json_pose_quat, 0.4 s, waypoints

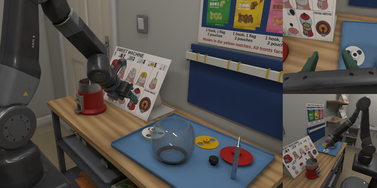R 527 63 149, 67 14 -72, 22 -97 2, 60. Base. Camera -74 -699 560, 61 70 -37, 75 -66 0
{"arm": {"position": [0.527, 0.063, 0.149], "rotation": [0.035, -0.922, -0.108, -0.369], "gripper": 0.060}, "base": [0.000, 0.000, 0.000]}

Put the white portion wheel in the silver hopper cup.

{"arm": {"position": [0.527, -0.016, 0.108], "rotation": [-0.040, -0.925, 0.109, -0.361]}}
